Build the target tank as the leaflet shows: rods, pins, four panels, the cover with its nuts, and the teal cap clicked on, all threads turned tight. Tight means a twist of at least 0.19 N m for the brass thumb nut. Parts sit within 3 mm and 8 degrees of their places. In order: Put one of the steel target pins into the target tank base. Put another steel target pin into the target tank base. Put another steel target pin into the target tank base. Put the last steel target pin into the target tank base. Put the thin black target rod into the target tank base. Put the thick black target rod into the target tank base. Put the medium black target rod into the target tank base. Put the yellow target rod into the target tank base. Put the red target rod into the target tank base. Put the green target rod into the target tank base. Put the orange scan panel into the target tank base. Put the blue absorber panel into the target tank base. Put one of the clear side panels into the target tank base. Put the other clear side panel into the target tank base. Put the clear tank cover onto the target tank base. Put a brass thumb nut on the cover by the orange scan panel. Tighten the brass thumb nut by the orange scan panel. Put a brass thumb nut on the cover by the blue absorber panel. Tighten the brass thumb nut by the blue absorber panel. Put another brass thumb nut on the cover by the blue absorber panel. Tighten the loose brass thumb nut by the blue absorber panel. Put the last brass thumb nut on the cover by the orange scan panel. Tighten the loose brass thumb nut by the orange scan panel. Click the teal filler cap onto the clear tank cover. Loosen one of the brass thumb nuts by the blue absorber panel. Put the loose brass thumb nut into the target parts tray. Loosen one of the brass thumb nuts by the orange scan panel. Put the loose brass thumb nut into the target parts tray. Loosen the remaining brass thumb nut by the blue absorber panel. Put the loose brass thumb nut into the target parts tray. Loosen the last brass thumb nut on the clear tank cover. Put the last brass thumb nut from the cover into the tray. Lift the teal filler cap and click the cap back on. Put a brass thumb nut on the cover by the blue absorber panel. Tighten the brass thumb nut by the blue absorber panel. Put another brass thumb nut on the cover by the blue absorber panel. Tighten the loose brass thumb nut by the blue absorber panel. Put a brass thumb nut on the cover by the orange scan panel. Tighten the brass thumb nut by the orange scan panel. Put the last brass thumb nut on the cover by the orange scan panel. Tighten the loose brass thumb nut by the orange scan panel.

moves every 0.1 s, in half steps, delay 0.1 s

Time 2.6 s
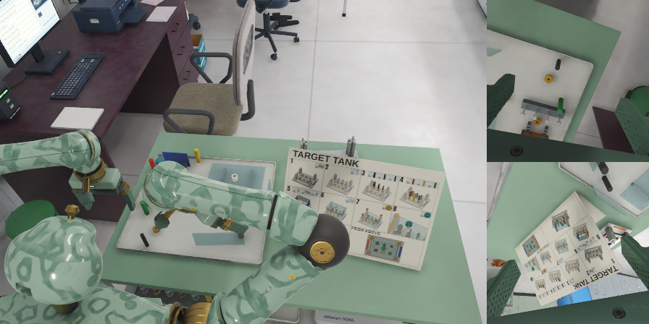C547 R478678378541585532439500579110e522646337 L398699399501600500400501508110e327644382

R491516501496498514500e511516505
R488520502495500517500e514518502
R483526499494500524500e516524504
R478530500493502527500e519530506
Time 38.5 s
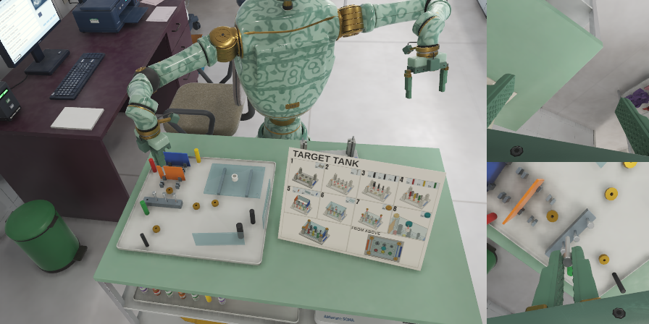C547 R419721459499600499576500435010e401687526 L637710511508592462598500521110e663675597

R610500523501468498500
R612500524501468498500
R609502525501470498500
R612502524501470498500
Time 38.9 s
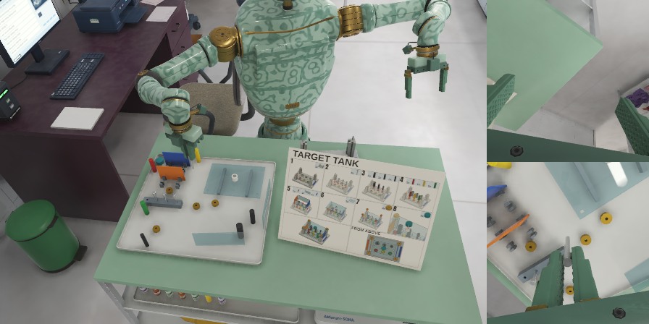C547 R442721463499600500589500454010e404688522 L637710511508592462598500521110e663675597

R612500524501468498500
R612500524503468499500
R610500523501470498500
R608498522501470498500
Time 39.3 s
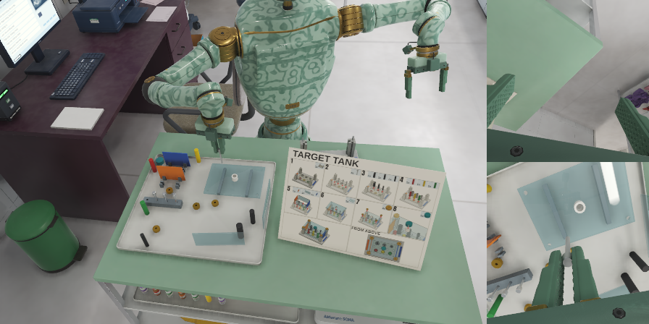C547 R466721468500600500597500476010e411688513 L637710511508592462598500521110e663675597

R607498524500470500500
R609498525500468500500
R608498522501468498500
R608498522501470498500
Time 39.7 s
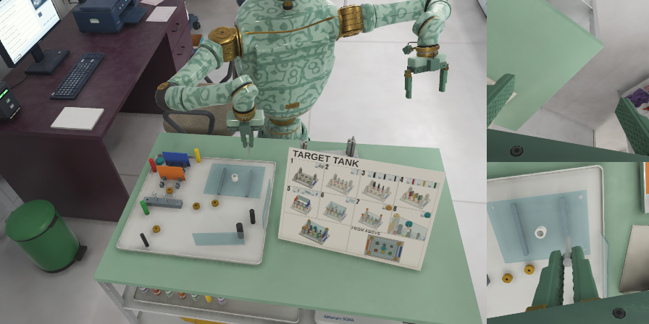C547 R489721473500600500600500499010e424688502 L637710511508592462598500521110e663675597

R607500524499470497500
R608498522498468499500
R608498522500470500500
R608498522501470498500
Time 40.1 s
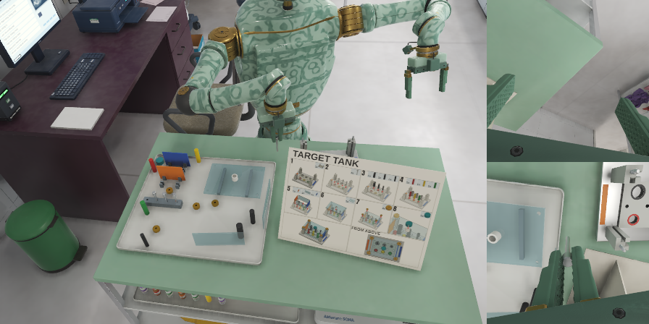C547 R512721477499600500598501522010e442687493 L637710511508592462598500521110e663675597

R604500522499472497500e597508482
R590500519499482497500e585508490
R574500514e571504496
R550506510e548508499 L499498502
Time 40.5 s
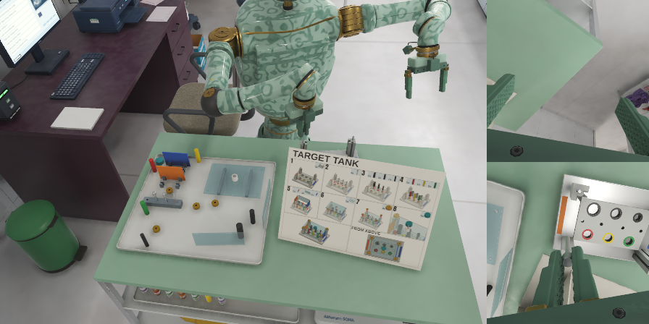C547 R534721482500600500593500538010e463686489 L637710511508592462598500521110e663675597

R527512507
R510510502
hold
hold
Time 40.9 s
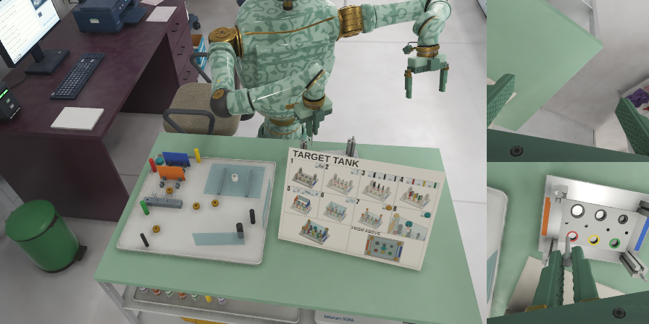C547 R539723483500600500593500538010e470688489 L637710511508592462598500521110e663675597

hold
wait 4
R499512497499500502500
R501528494500500504500
R502544496
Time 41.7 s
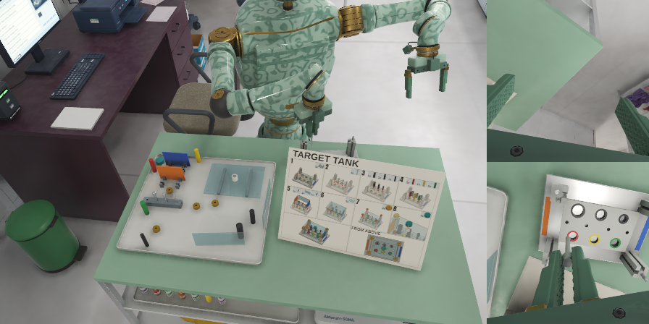C547 R539724483500600500593500537010e470689489 L637710511508592462598500521110e663675597

R501556498e501552509
R498562499e497560512
R497560501e496556514
R499550502
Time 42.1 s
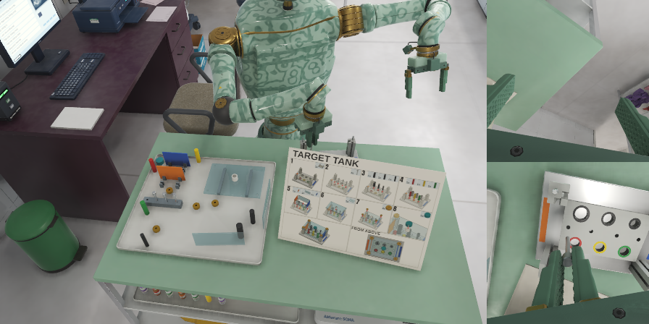C547 R539735482498600501593501538010e470698491 L637710511508592462598500521110e663675597

R500536500
R500518500
hold
hold
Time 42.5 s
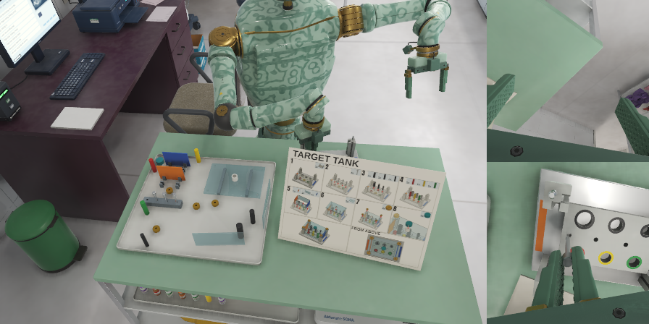C547 R539744482498600500593501538010e470705493 L637710511508592462598500521110e663675597

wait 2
R501506503
R501512503
R501514503
R499510502
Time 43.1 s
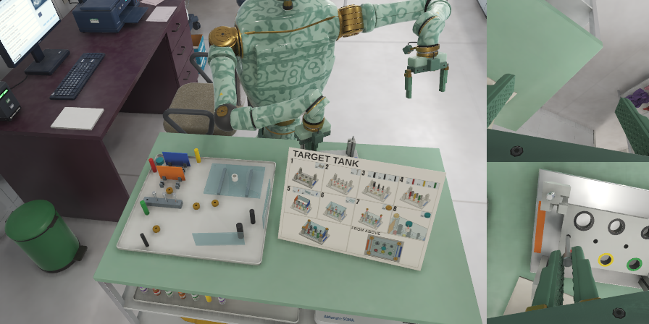C547 R539745482498600500593501538010e470706493 L637710511508592462598500521110e663675597

R499506502
hold
hold
hold
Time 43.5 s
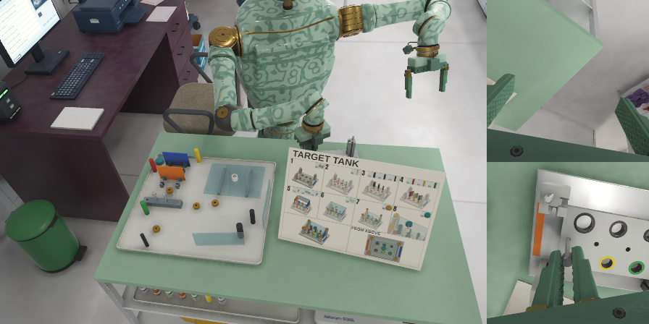C547 R539747482498600500593501538010e470707494 L637710511508592462598500521110e663675597

R500502500
R500506500
R500508500
R499506502500500500510
R499504502500500500508
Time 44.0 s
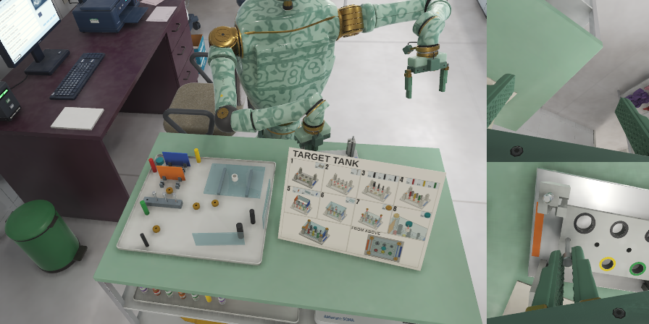C547 R539748482498600500593501538010e470708494 L637710511508592462598500521110e663675597

hold
hold
hold
hold
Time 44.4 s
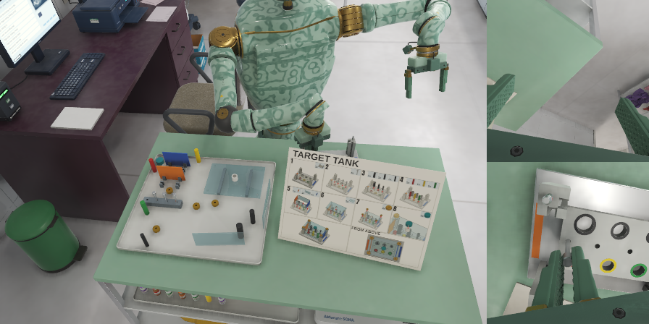C547 R539748482498600500593501538017e470709494 L637710511508592462598500521110e663675597

R498496499
R499484502
R499468502500500500508
R496450500e497466488
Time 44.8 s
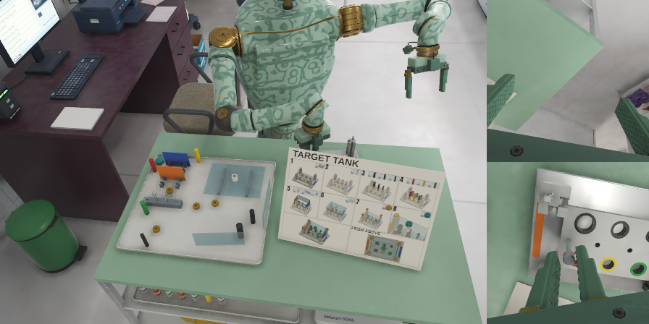C547 R539747482498600500593501538018e470708494 L637710511508592462598500521110e663675597

R487440499e490458487
R469454496500498500500
R446474488500496500500
R425490483500496500500
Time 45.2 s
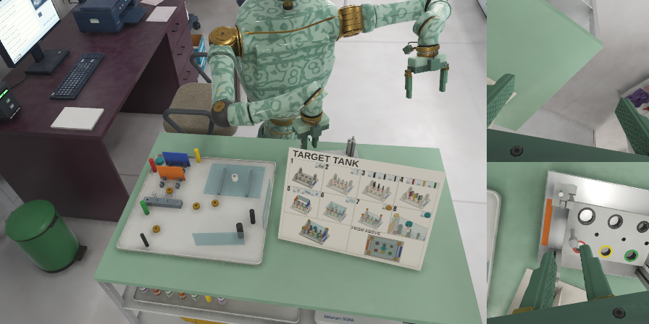C547 R536737482498600500592501538026e467700491 L638710511508592462598500521110e663675597

R406496480500496500500e417506510
R398500478500494500500e412512519
R398500478500494500500e412508523
R396500478499494502500e414504529
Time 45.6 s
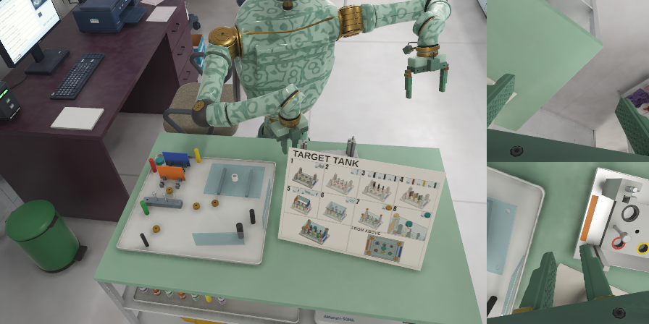C547 R518735477499600500591501541026e450700493 L637710511508592462598500521110e663675597

R396500478499494502500e419506533
R395500477500494500500e423504539
R395500477502496501500e428504541
R395500477499496502500e434502542
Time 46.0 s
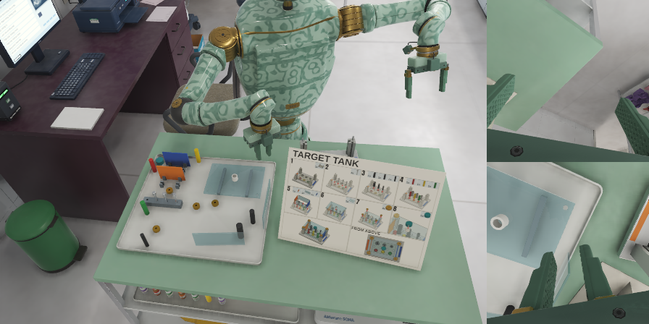C547 R495735472500600500589500546026e432702500 L637710511508592462598500521110e663675597

R394502479499494502500e438502543
R396500478499494502500e444500544
R396500478500494500500e451500542
R395500477500496500500e456500542
